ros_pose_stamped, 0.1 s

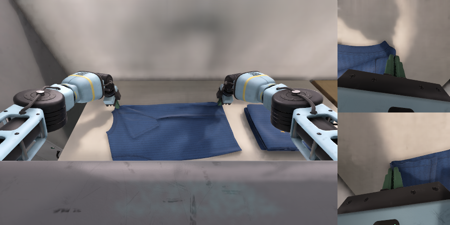R 639 -318 827, 21 0 -98, -98 1 -21, 3. L 615 315 826, 10 -1 -100, 100 1 9, 4. Base. Head 0 52. Camera 91 0 1432, 62 0 -79, 0 -100 0
right_pose: {position: {x: 0.6386, y: -0.3179, z: 0.8271}, orientation: {x: -0.700, y: 0.706, z: -0.076, w: 0.074}}
right_gripper: {position: 0.0032}
left_pose: {position: {x: 0.6153, y: 0.3146, z: 0.8256}, orientation: {x: 0.701, y: 0.711, z: 0.031, w: 0.037}}
left_gripper: {position: 0.0036}
base: {forward: 0.0000, left: 0.0000, turn_left: 0.000}
head: {pan: 0.000, tilt: 0.908}

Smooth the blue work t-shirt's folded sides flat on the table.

right_pose: {position: {x: 0.6398, y: -0.3174, z: 0.8263}, orientation: {x: -0.700, y: 0.706, z: -0.078, w: 0.075}}
right_gripper: {position: 0.0015}
left_pose: {position: {x: 0.6165, y: 0.3147, z: 0.8257}, orientation: {x: 0.701, y: 0.712, z: 0.032, w: 0.040}}
left_gripper: {position: 0.0023}
base: {forward: -0.0001, left: 0.0000, turn_left: 0.000}
